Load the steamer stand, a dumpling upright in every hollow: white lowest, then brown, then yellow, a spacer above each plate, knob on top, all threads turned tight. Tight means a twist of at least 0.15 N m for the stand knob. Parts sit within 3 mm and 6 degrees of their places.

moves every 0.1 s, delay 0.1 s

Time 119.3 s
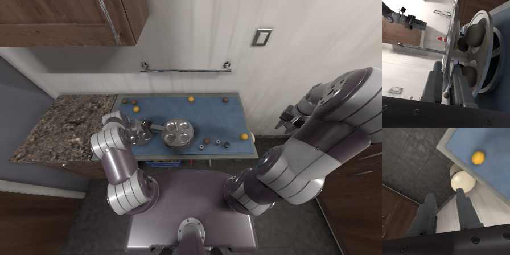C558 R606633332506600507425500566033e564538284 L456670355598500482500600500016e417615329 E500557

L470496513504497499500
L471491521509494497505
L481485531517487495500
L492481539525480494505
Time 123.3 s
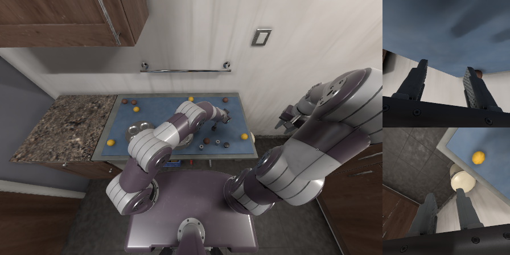C558 R606634332506600507425500566033e563539284 L553679380538582544432492573058e498584317 E500557

L460508455480500517500
L456503450479500518500
L455498450479499518500
L457492454480499517500
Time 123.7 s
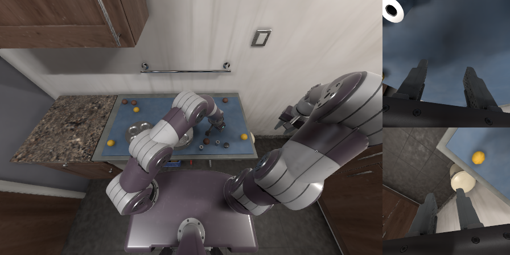C558 R606634332506600507425500566033e563539284 L537680361517597520433497574058e496573315 E500557

L461488459483499515500
L469486468488499511500
L477487477493500507500
L487492488496500503500
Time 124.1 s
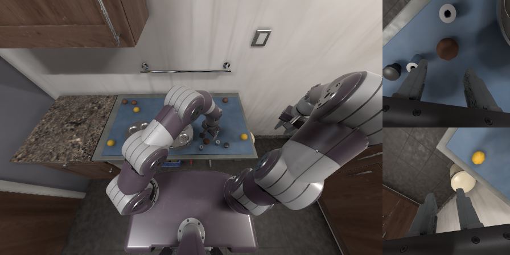C558 R606634332506600507425500566033e563539284 L524675346501600501433499575058e493565311 E500557

L495497496
L498499500
hold
hold
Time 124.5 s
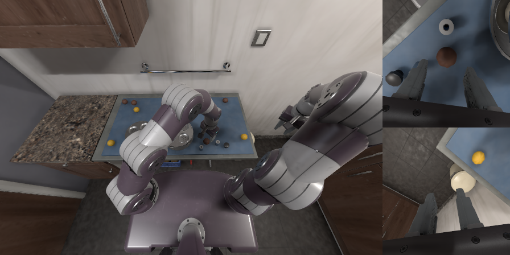C558 R606634332506600507425500566033e563539284 L523674345500600500433500574058e493565311 E500557

hold
L498499500
hold
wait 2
L500506499500500500497
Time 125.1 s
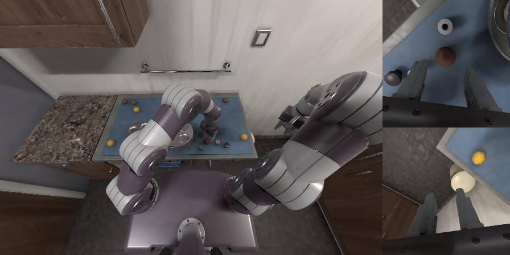C558 R606634332506600507425500566033e563539284 L523674346500600500433500574058e492565311 E500557

L500513499
L500518500501500500497
L499522500
L499522499500499500497
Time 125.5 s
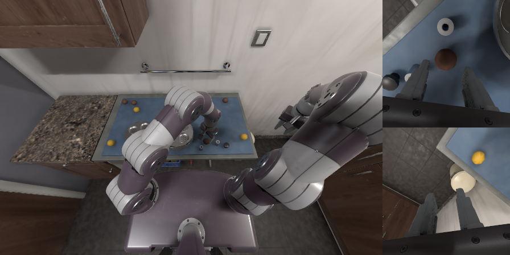C558 R606634332506600507425500566033e563539284 L523681346499600500433500574053e495570313 E500557

L499519499
L499514499501500499497
L499509499
L499504499
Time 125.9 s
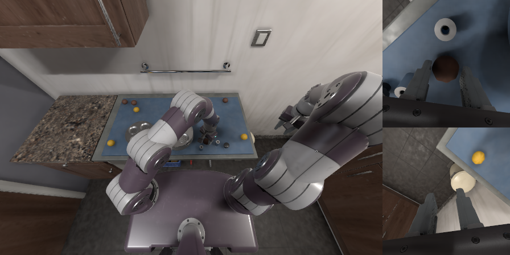C558 R606634332506600507425500566033e563539284 L523689346500600500433500574047e497575315 E500557

L499501499500500500500
hold
hold
L500498500500500500497
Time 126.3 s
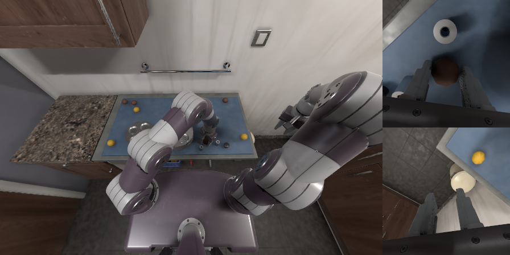C558 R606634332506600507425500566033e563539284 L523690346500600500433500574047e497575315 E500557

hold
L499499499500500500497
hold
hold
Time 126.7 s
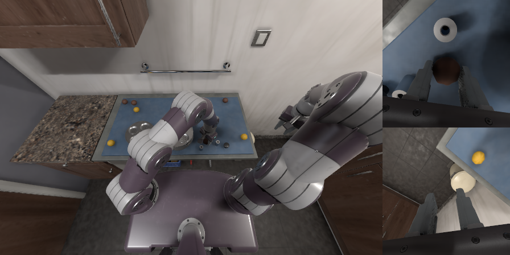C558 R606634332506600507425500566033e563539284 L523690346500600500433500574042e497575315 E500557

hold
L499500499500500500497
L499500499500500500496
L499500499500500500509
L499500499500500500497
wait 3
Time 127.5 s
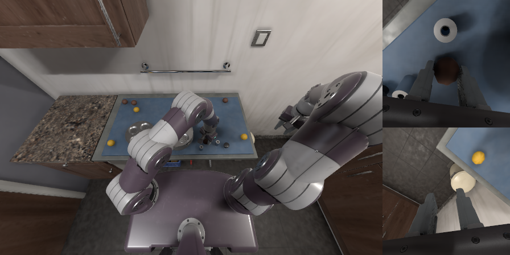C558 R606634332506600507425500566033e563539284 L523690346500600500433500574037e497575316 E500557

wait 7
L499500499500500500497
L499496499500500500509
L499485499
L499471499501499498500
L499458497501496495500
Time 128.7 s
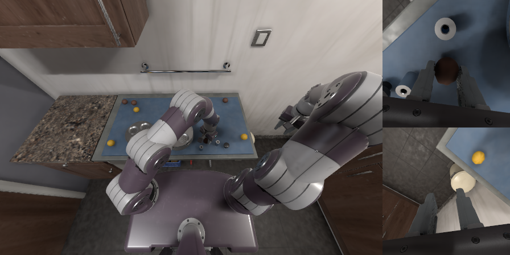C558 R606634332506600507425500566033e563539284 L523683346501600501432500574037e495570313 E500557

L496450499501490493500
L486448509501480490500
L476449519502471488500
L469451524502466489500
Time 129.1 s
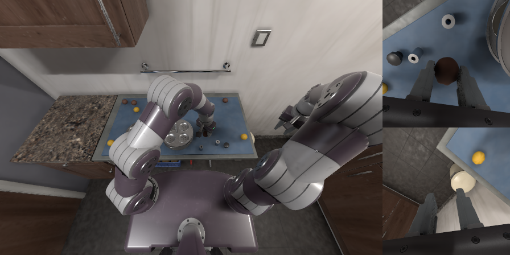C558 R606634332506600507425500566033e563539284 L518661350515599506415510552037e481554307 E500557

L465453525502464490500
L463455524502461491500
L459457521501459492500
L455461516499456492500
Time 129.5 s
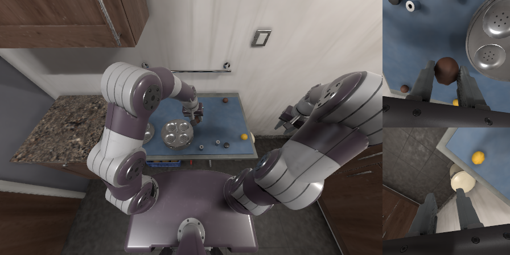C558 R606634332506600507425500566033e563539284 L502642360522596520403523497037e467543299 E500557

L452469510497453492500
L449479499492452493500
L449490489488453493500
L450502481486453495500
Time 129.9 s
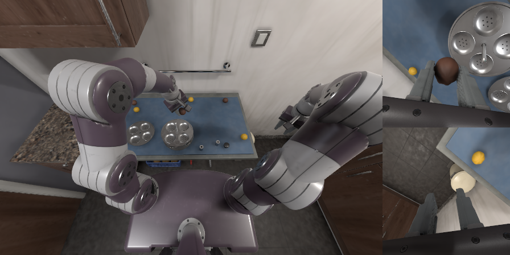C558 R606634332506600507425500566033e564540284 L478632360517596523438528426037e458538291 E500557

L452512475485454497500
L456524470485455500500
L463533468485458502500
L472539468487465504500
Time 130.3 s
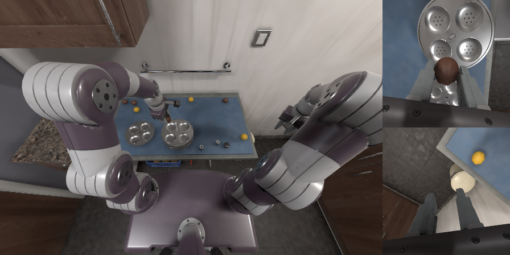C558 R606634332506600507425500566033e564539284 L462642349508599510491511401037e454538292 E500557

L480539472490474505500
L487533478493482505500
L492523485496489504500
L496511493
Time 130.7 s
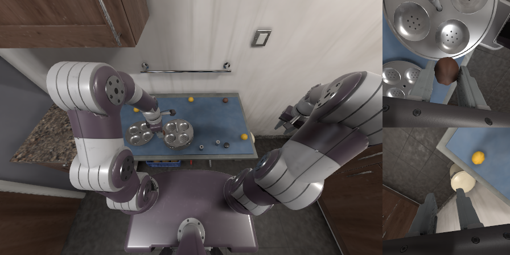C558 R606634332506600507425500566033e564539284 L456657339500600500520500402037e454542299 E500557

L499502497
hold
hold
L505503501
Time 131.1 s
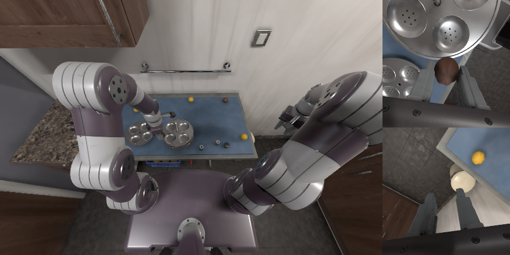C558 R606634332506600507425500566033e564539284 L456657339500600500521500402037e454543299 E500557

L512506502
L518509503
L521512503
L517515503
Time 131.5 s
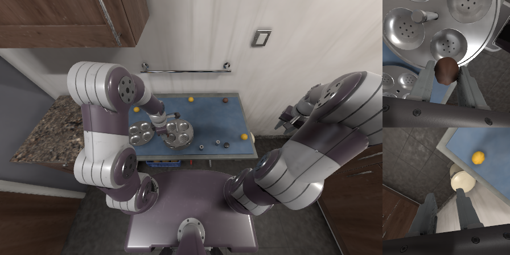C558 R606634332506600507425500566033e564539284 L463662340499600500521500402037e458546303 E500557

L512516502
L506514500
L501510499
L499505499
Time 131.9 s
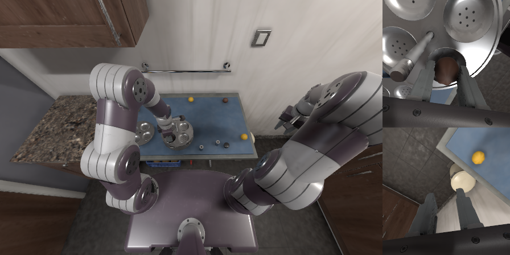C558 R606634332506600507425500566033e563539284 L467668341500600500521500402037e460550308 E500557

L499501499500500500513
hold
hold
hold
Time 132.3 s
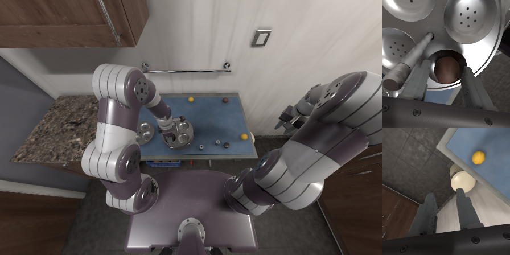C558 R606634332506600507425500566033e563539284 L467669341500600500521500402050e460550309 E500557

hold
hold
R495503509501498499500 L499489499
R490509521502494499505 L499477499
R487513531504491497500 L496467499500503500500
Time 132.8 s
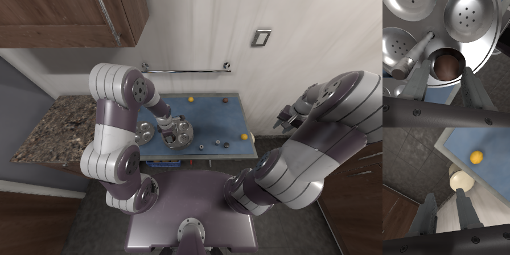C558 R604636337507599508422500563038e564541287 L467664341500600500521500402050e460547305 E500557

R484517539506489496506 L490462498500506500500
R480519546507488495500 L473465496501511500500
R478520551509487495507 L457472495501517501500
R477521552511488495500 L448480494501520502500
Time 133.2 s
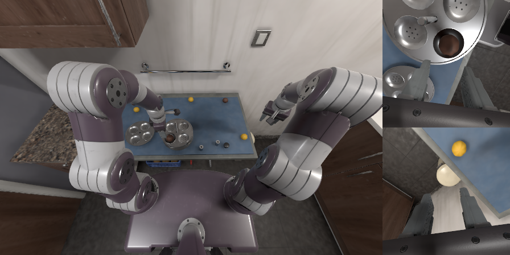C558 R596644357511598519413500549051e564545297 L456649340500600502504502400050e453539293 E500557

R477521553512489495507 L445484494501522502500
R478521553513489495500 L444486493500524503500
R478521553514489495500 L444487493500525503500
R478520553514490495500 L444487493501526504500
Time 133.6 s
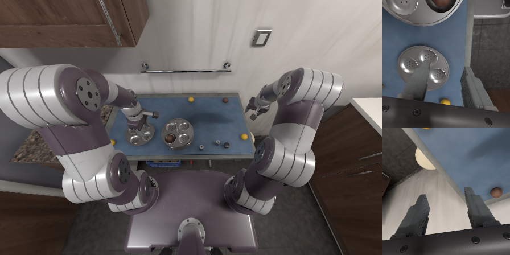C558 R586656383514591540405500532058e562554310 L429642337498600504464503407050e446537287 E500557

R478519553514492496500 L444486494501525504500
R477520553514492497500 L444486494500523504500
R476520553514492497500 L445487493500522504500
R476520552513493497500 L449488494500518503500
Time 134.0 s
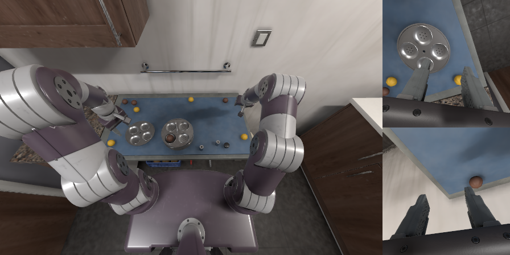C558 R578664404513582556403500522058e560567323 L408637335496600506437502422050e439537284 E500557

R477520551512494498500 L456490494500514503500
R478518548510494498500 L465492495500510503500
R480516541508495499500 L474494496500506502500
R484512533507496499500 L486496497500503501500
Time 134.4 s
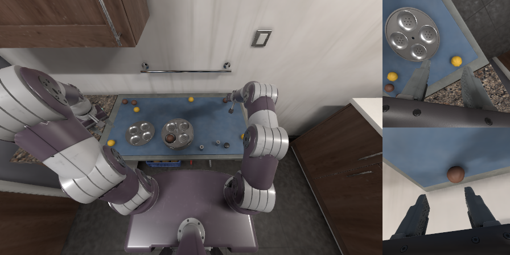C558 R568674426509573568401500514058e556584334 L392633333495600507425501433050e434538285 E500557

R488509523505497499500 L496498498
R494504512
R498500503
hold
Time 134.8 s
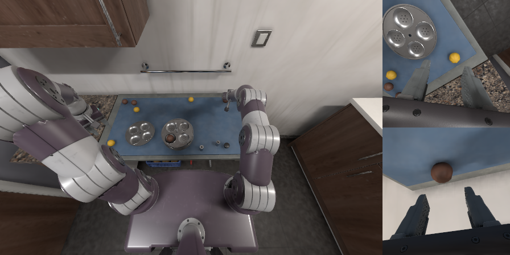C558 R566676431508571570401500512058e555590337 L391633333494600507425500434050e433538285 E500557

hold
hold
hold
R501499500 L501499499
R502499500 L502499499
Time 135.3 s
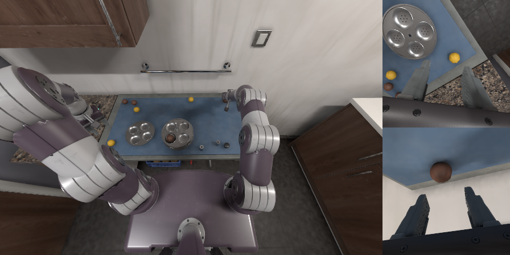C558 R566676431508571570401500512058e555590337 L391633333494600507425500434050e433538285 E500557

hold
hold
hold
R501505501500500500497e500510499 Le500500502
R502511503e501524497 Le499499501
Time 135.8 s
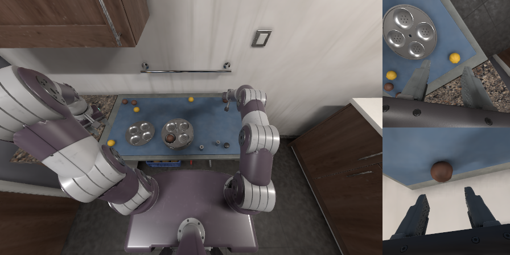C558 R566676431508571570401500512056e555592337 L392633333494600507425500434050e434538285 E500557

R503516506501500501497e501530498 Le499500502
R504518508
R503518509
R502515509500500500497
